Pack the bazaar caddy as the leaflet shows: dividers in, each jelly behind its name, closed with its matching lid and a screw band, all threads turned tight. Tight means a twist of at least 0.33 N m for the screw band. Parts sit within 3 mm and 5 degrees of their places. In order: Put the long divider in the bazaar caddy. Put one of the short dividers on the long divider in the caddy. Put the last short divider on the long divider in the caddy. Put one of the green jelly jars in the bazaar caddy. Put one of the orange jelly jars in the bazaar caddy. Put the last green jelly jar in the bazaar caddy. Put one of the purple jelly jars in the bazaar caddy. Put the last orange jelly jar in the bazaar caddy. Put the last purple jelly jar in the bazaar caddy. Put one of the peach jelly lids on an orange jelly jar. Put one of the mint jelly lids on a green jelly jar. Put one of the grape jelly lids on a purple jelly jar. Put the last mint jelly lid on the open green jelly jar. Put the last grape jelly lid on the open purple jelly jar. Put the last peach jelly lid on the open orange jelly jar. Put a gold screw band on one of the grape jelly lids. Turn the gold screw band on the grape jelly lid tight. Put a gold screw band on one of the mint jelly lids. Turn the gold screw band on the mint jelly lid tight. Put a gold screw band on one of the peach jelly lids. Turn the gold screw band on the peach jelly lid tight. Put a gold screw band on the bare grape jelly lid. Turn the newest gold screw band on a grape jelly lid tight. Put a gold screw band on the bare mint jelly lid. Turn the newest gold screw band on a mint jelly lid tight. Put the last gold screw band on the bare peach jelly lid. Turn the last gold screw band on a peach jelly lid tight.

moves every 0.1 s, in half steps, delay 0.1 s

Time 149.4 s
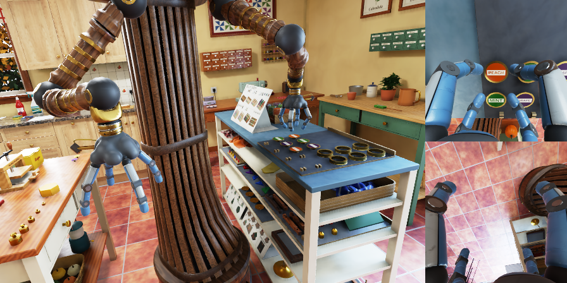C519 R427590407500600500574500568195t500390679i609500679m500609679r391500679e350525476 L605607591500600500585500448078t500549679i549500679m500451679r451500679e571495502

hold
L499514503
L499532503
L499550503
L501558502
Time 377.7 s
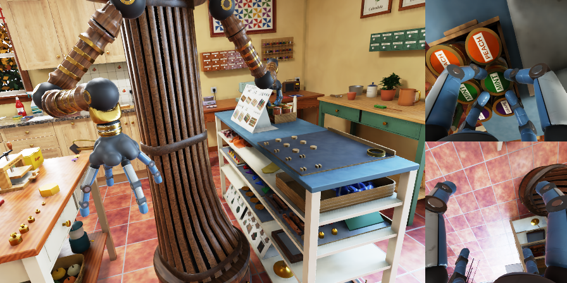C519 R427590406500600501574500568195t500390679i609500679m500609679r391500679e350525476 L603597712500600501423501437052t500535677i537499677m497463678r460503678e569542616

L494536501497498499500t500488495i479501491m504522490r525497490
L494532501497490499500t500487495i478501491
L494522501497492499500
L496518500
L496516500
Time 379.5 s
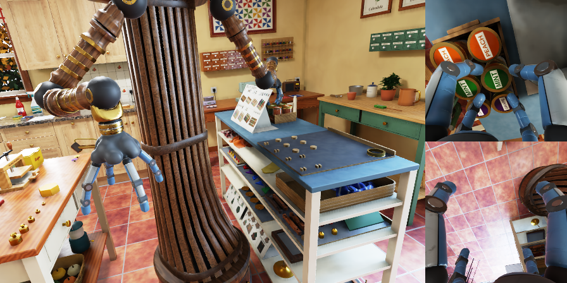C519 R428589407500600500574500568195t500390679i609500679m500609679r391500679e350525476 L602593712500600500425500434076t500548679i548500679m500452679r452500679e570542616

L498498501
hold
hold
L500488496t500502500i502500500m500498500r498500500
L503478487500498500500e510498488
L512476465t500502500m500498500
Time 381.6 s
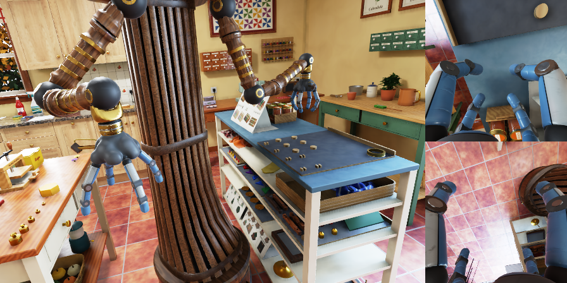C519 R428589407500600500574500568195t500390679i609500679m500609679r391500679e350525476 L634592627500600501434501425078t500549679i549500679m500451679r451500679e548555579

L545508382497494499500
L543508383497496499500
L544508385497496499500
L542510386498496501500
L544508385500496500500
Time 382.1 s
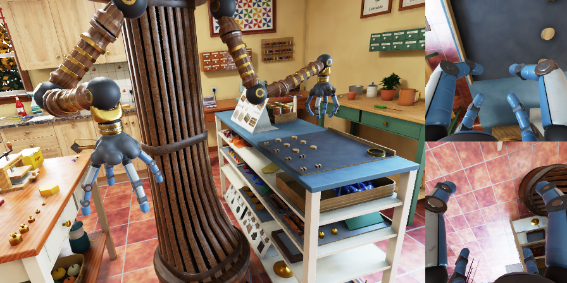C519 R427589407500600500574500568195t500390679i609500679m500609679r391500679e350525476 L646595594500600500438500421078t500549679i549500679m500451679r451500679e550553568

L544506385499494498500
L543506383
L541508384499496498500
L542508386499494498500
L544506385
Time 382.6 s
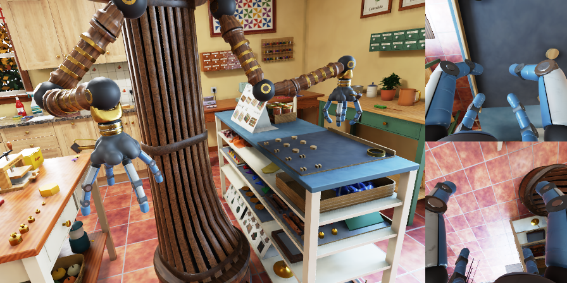C519 R427589407500600500574500568195t500390679i609500679m500609679r391500679e350525476 L658597561499600501442500418078t500549679i549500679m500451679r451500679e557547555

L544506385499496498500
L543508388499494498500
L542510390
L539512398496496497500
L530520421496496497500
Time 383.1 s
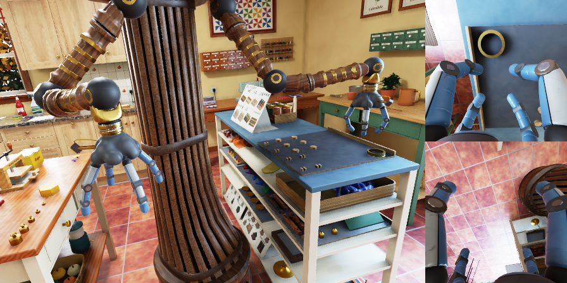C519 R427590407500600500574500568195t500390679i609500679m500609679r391500679e350525476 L670600529499600501446500416078t500549679i549500679m500451679r451500679e568535541

L521526447499498498500
L511526477
L503520496
L500512504
hold
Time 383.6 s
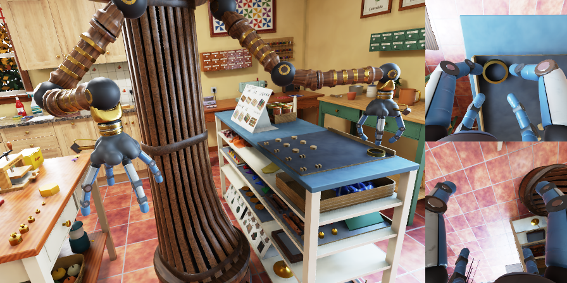C519 R427590407500600500574500568195t500390679i609500679m500609679r391500679e350525477 L675606515499600501448500415078t500549679i549500679m500451679r451500679e574529536

L499500503
hold
L499502503
L500514504
L501530506
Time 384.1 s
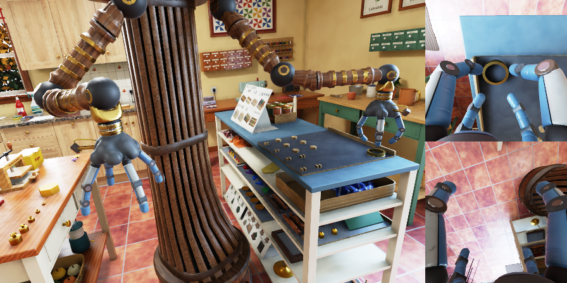C519 R427590407500600500574500568195t500390679i609500679m500609679r391500679e350525477 L675607515500600500448500415078t500549679i549500679m500451679r451500679e574529537

L501548506
L500558504
L499546503
L499526503
L499510503
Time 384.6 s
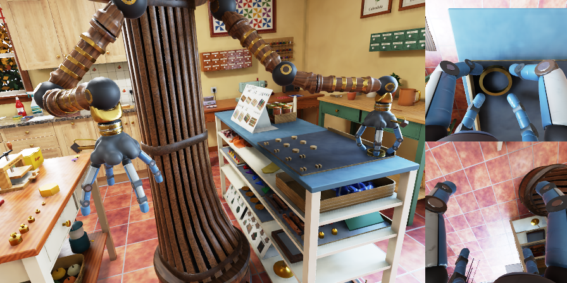C519 R427589407500600500574500568195t500390679i609500679m500609679r391500679e350525477 L676619515499600501448500415078t500549679i549500679m500451679r451500679e576529539

L499502503
hold
hold
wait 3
L502500504
hold
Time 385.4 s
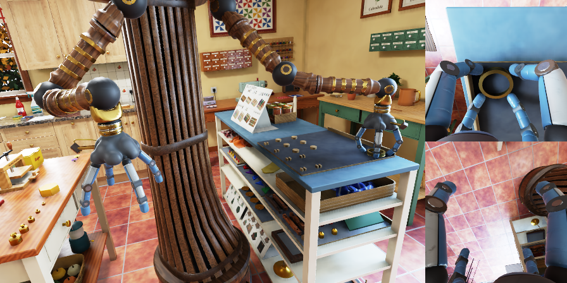C519 R427589407500600500574500568195t500390679i609500679m500609679r391500679e350525477 L676621515500600500448500415078t500549679i549500679m500451679r451500679e576529539

Lm501499500
hold
Lm501498500
Lt500495500i496499500m501504500r505500500
hold
Lt500495500i496499500
Lt500495500i496500500m500504500r505500500
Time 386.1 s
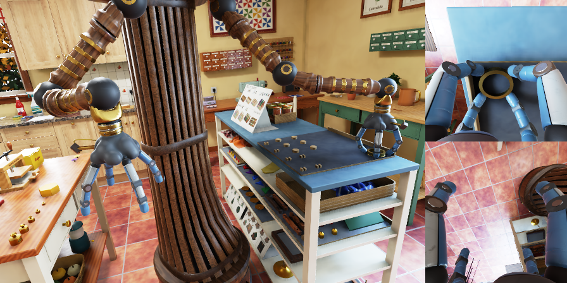C519 R427590407500600500574500568195t500390679i609500679m500609679r391500679e350525477 L676621516500600500448500415071t500545679i546500679m500455679r455500679e577529540

Lt500501500i496500500m500499500r500499500
Lt500497499i496500499m500504499r504500499
Lt500494498i492500497m500509497r509500497
Lt500491497i489500496m500513496r513500496
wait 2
L497484504r511500496
L497466508e490500489
L491450522e480508490
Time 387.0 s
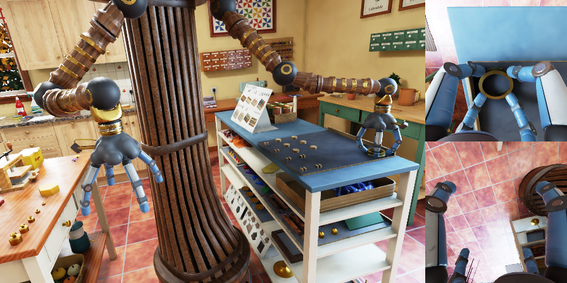C519 R427589407500600500574500568195t500390679i609500679m500609679r391500679e350525477 L676620516500600500448500415067t500543679i543500678m500456678r456500679e576529539

L482444545
L470452575
L462464599
L458476614
L456482620
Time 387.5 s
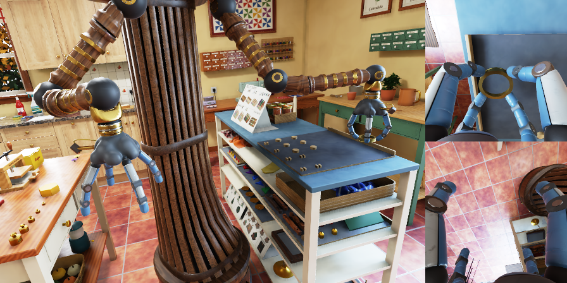C519 R427590407500600500574500568195t500390679i609500679m500609679r391500679e350525477 L670606531501600500448500415067t500543679i544500678m500456678r456500678e566537542

L454482620
L454482620
L454482620
L453482621
L453482621
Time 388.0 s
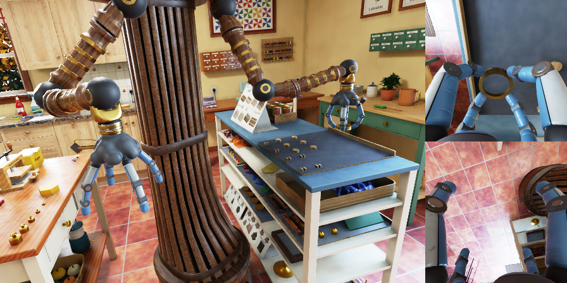C519 R427589407500600500574500568195t500390679i609500679m500609679r391500679e350525476 L658601563501600500448500415067t500543679i544500678m500456678r456500678e555548556

L453482621
L454482620
L454482620
L454482620
L454482620
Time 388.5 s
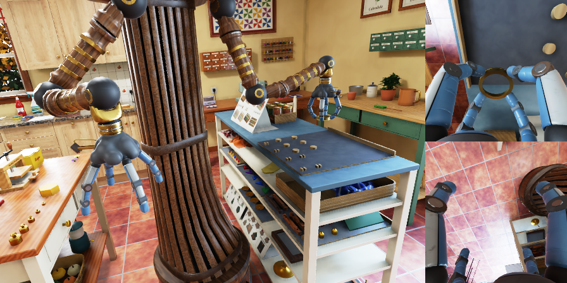C519 R427589407500600500574500568195t500390679i609500679m500609679r391500679e350525476 L645595595501600500448500415067t500543679i544500678m500456678r456500678e548554569

L454480619e502502526
L454480619e508498521
L454480619e523494506
L454482619e539486492
L455480618e549482496
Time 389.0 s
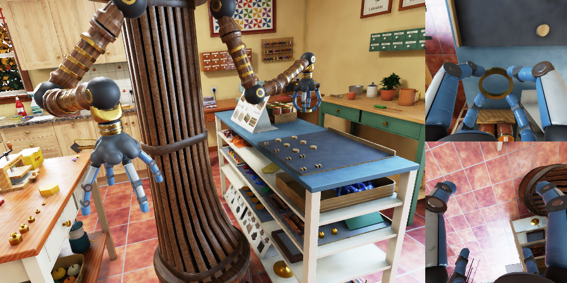C519 R427589407500600500574500568195t500390679i609500679m500609679r391500679e350525476 L632590628500600499448500415067t500543679i544500678m500456678r456500678e549554576

L455480618e552480510
L455480618e550482525
L455480618e548482539
L454480619e544482550
L455480618
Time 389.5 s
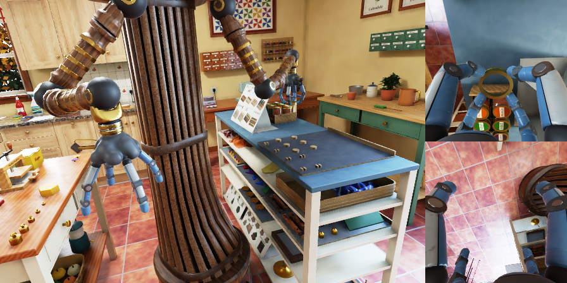C519 R428589407500600500574500568195t500390679i609500679m500609679r391500679e350525476 L620584660500600499448499415067t500543679i544500678m500456678r456500678e564549581

L456482615
L459488607
L468502585
L478514560
L488518530
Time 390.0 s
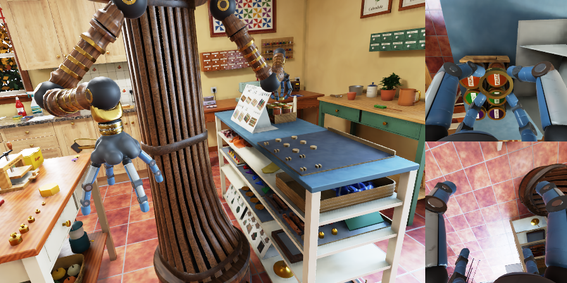C519 R428589407500600500574500568195t500390679i609500679m500609679r391500679e350525476 L608581689500600499448499415067t500543679i544500678m500456678r456500678e574543598

L496518511
hold
hold
L498500501
hold
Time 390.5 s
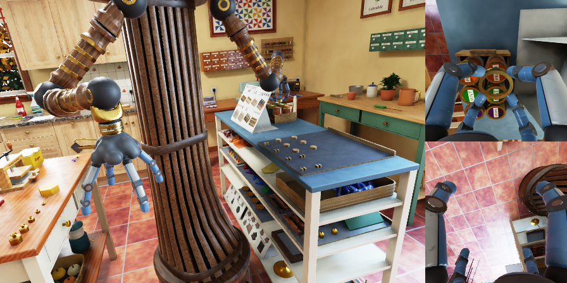C519 R428589407500600500574500568195t500390679i609500679m500609679r391500679e350525476 L607585693500600500448500415067t500543679i544500678m500456678r456500678e573543600

hold
hold
hold
Li489499496m499511496r511501496
hold
L496498502
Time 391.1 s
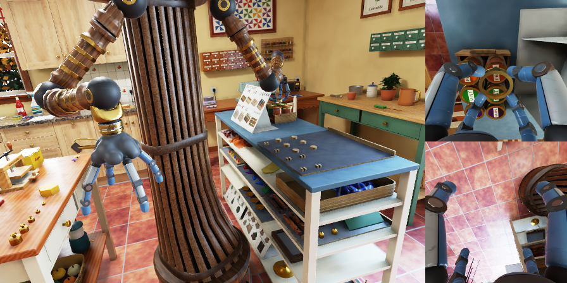C519 R428589407500600500574500568195t500390679i609500679m500609679r391500679e350525476 L607585693500600500448500415067t500543679i543500678m500456678r456500678e573544600

hold
hold
L498510501
L498520501
L496532500
L498540501
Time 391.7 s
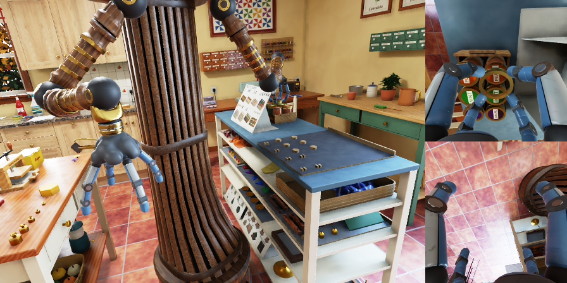C519 R428589407500600500574500568195t500390679i609500679m500609679r391500679e350525476 L607587693500600500448500415067t500543679i543500678m499456678r456501678e572544600

L498538501
L498530501
L498522501
L498516501i490500497m501511497r511499497
L498510501
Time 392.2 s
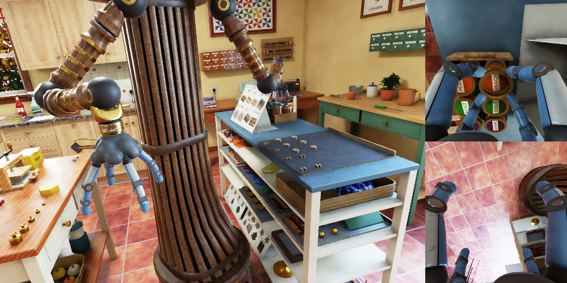C519 R428589407500600500574500568195t500390679i609500679m500609679r391500679e350525476 L607597693500600500448500415067t500543679i543500678m499456678r456501678e569546599

L498506501
hold
L498502501
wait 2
Lt500497499i495500498m500506498r506499498
Lt500499500i499500500m500501500r501500500
Lt500501500i501500500m500499500r499500500
Lt500502500i501500500m500498500r498500500
Lt500502500i502500500m500498500r498500500
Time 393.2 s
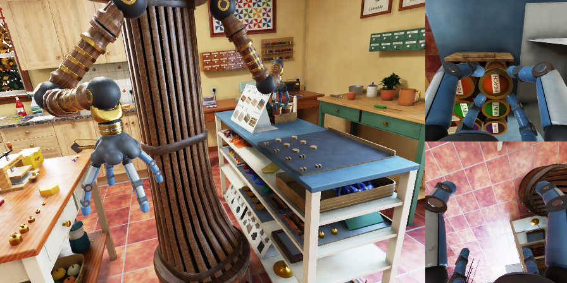C519 R428589407500600500574500568195t500390679i609500679m500609679r391500679e350525476 L607598693500600500448500415070t500544679i545500679m500455679r455500679e568546599

Lt500502500i502500500m500498500r498500500
hold
Lt500502500
Li501500500r499500500
hold
L498494501i501500500
L498484501
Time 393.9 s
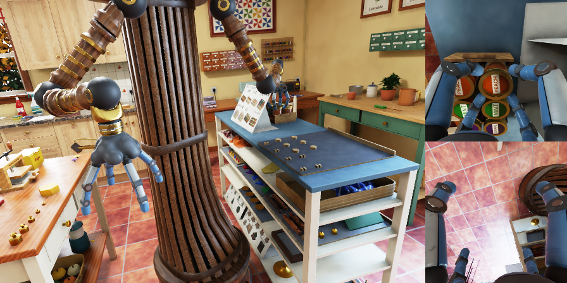C519 R428589407500600500574500568195t500390679i609500679m500609679r391500679e350525476 L607598693500600500448500415076t500548679i547500679m500452679r452500679e568546599

L499476503
L497474504
L496480502
hold
hold
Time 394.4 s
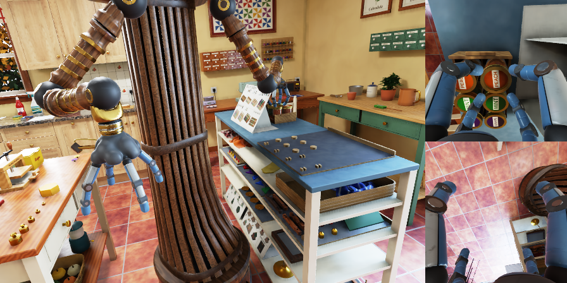C519 R428589407500600500574500568195t500390679i609500679m500609679r391500679e350525476 L607593693500600500448500415076t500548679i548500679m500452679r452500679e570546599

hold
L499498503500452500500t500495500i495500500m500505500r506500500e526486489
L500496504500406500500t500489500i489500500m500511500r511500500
L501496502500394500500t500488500i489500500m500512500r512500500
L500498500500394500500t500497499i496500499m500504499r504500499
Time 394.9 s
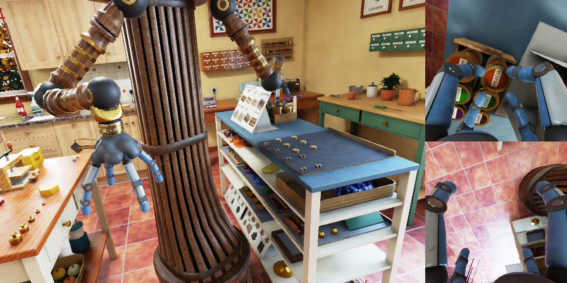C519 R428589407500600500574500568195t500390679i609500679m500609679r391500679e350525476 L607593694500600500491500400062t500540679i541500679m500459679r459500679e575543597

L498498501500394500500t500490496i485500494m500515494r516500494e554462478
L498498501500392500500t500498500i497500500m500503500r502500500
L498498501500392500500t500494498i491500497m500509497r509500497
L498498501501402502500t500489495i484500493m500516493r516500493
L498498501501440502500t500501501i501500501m500499501r500500501
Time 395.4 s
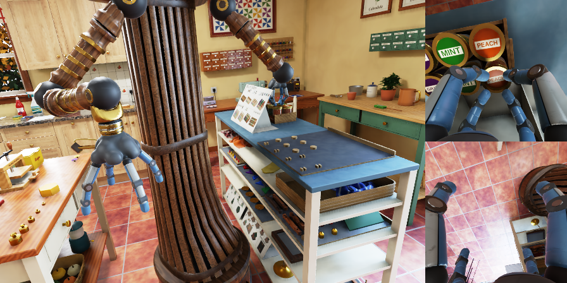C519 R428589407500600500574500568195t500390679i609500679m500609679r391500679e350525476 L607593694501600500581499441041t500531676i530500676m500471676r471500676e589532592

L498502501501480502500t500498500i497500500m500503500r503500500
L496512502t500509505i512500506m500488506r487500506
L496522502500508500500
L498516501500546500500t500505502
L498510501500588500500
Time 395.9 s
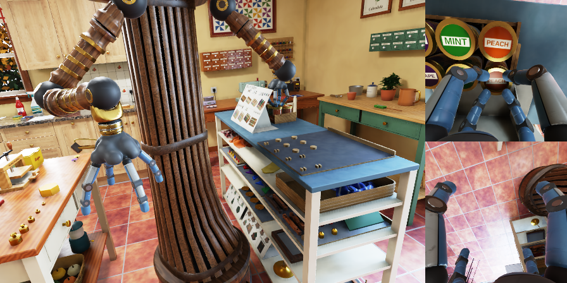C519 R427589407500600500574500568195t500390679i609500679m500609679r391500679e350525476 L607595694500600500587500450043t500531677i531499678m499469677r469500678e592530591

L496510502500606500500t500504502i504501502m501495502r496499502
L496510502500610500500t500505502i505501502m501494502r495499502
L496510502500610500500t500506502i506501502r494499502e448538517
L496510502498610501500t500506503m501494502e452532517
L496510502498610501500t500506503i506501502m501494502r493499502e450530520
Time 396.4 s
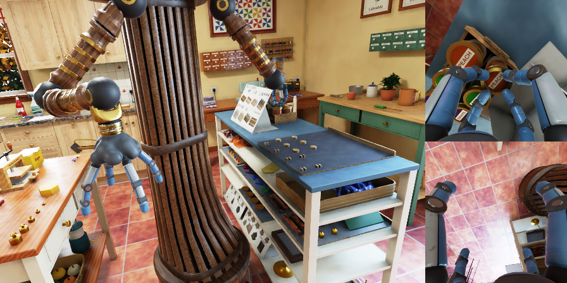C519 R427590407500600500574500568195t500390679i609500679m500609679r391500679e350525476 L607595693500600500505500400046t500532678i533500678m500467678r468501678e578540595

L496510502500608500500t500506503m501494502r493499502e450528520
L496512502500608500500t500506502i505500502r494499502e453526518
L496512502500610500500i505500502
L496512502500608500500t500506502m500496502
L496510502500600500500t500506502
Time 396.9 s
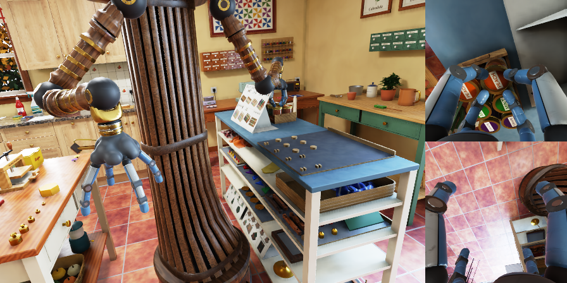C519 R427590407500600500574500568195t500390679i609500679m500609679r391500679e350525476 L607595693500600501417500445052t500537680i535500678m501465679r465500679e567547601

L497500504498564501500t500498499
L499488503498520501500t500496499
L501486502500464500500t500496499m500498501r500501500
L500492500500418500500i498500499m500502499r503501499
L498498501500398500500i496500499m499503499r504501499e537482480
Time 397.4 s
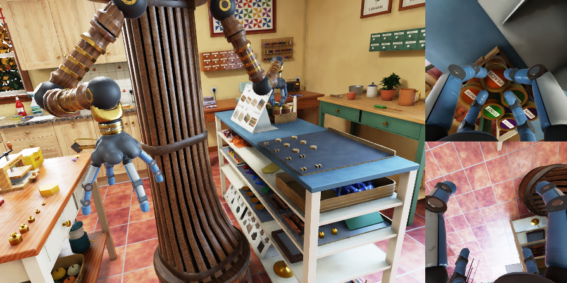C519 R428589407500600500574500568195t500390679i609500679m500609679r391500679e350525476 L607593694500600500409500459054t500535679i539500680m501462680r461500680e564548603

L498498501500394500500r503500499
L500498500500394500500m500502499
L498500501500394500500
L498500501500394500500
L498498501500394500500e551468477
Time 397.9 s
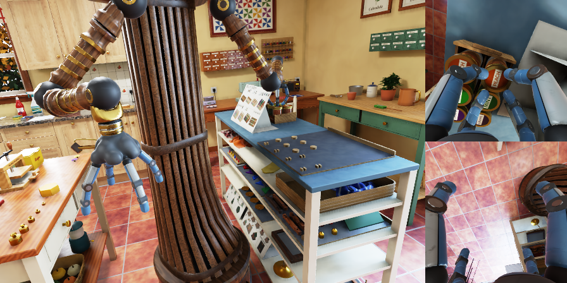C519 R428589407500600500574500568195t500390679i609500679m500609679r391500679e350525476 L607593693500600500488500401050t500535679i535500679m500465679r465500679e574543597

L498498501500394500500
L498498501501396502500
L498498501499396503500
L499498503500394500500
L499500503500394500500
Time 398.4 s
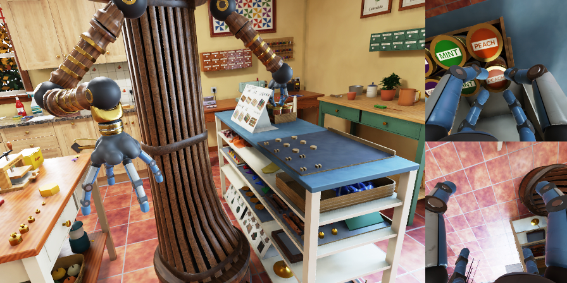C519 R428589407500600500574500568195t500390679i609500679m500609679r391500679e350525476 L607593693501600500578499438050t500535679i535500679m500465679r465500679e588533592

L498500501501394502500
L498498501501396502500e551448491
L498496501501400502500
L498498501501436502500
L498498501501478502500
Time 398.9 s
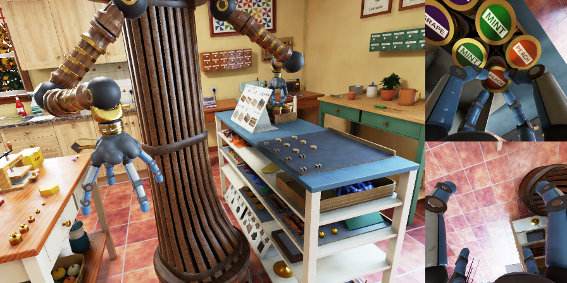C519 R428589407500600500574500568195t500390679i609500679m500609679r391500679e350525476 L607593693500600500596500529050t500535679i535500679m500465679r465500679e602520590

L498498501
hold
L498500501
L498510501
L498522501499506498500
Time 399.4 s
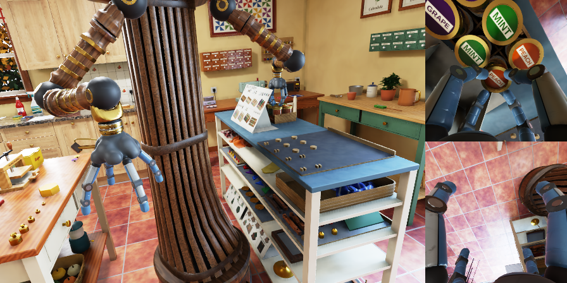C519 R428589407500600500574500568195t500390679i609500679m500609679r391500679e350525476 L607593694500600500594500533050t500535679i535500679m500465679r465500679e603518590

L498518501499540498500
L496512502500582500500
L496512502500604500500
L496512502500608500500
L496512502499608498500
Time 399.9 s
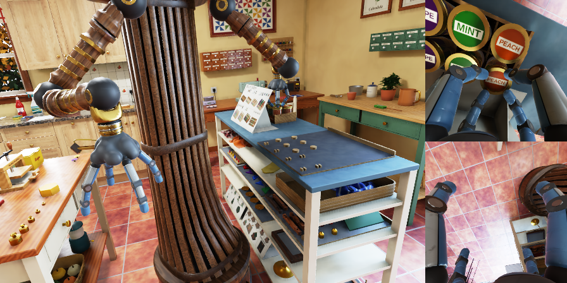C519 R427590407500600500574500568195t500390679i609500679m500609679r391500679e350525476 L607595693500600501596500471050t500535679i535500679m500465679r465501678e595527591

L496512502497608499500r501498501
L497512504498608501500e447540515
L497512504500606500500e447538515
L497512504499606498500e446538517
L496512502497608499500e447536519
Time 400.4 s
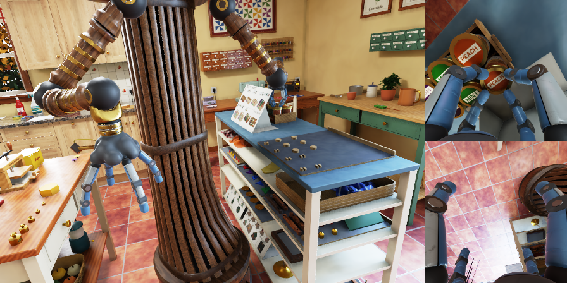C519 R427590407500600500574500568195t500390679i609500679m500609679r391500679e350525476 L607595693500600501526501403050t500535679i535500679m500465679r465501679e581538594

L497512504497608499500r501497500e450530520
L497512504500608500500
L499512503500608500500
L497512504498606501500
L497512504498604501500i501500501r500497501
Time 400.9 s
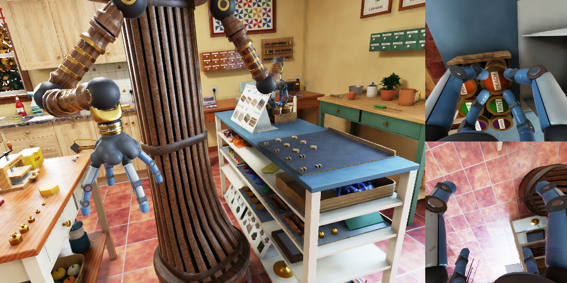C519 R427590407500600500574500568195t500390679i609500679m500609679r391500679e350525476 L607595693500600501430500428050t500535679i534500678m500465679r465500679e568546599

L497510504499602498500
L499500503499568498500i501500501
L499488503
L499486503500470500500
L499492503500424500500i499500500r500502500e531488485
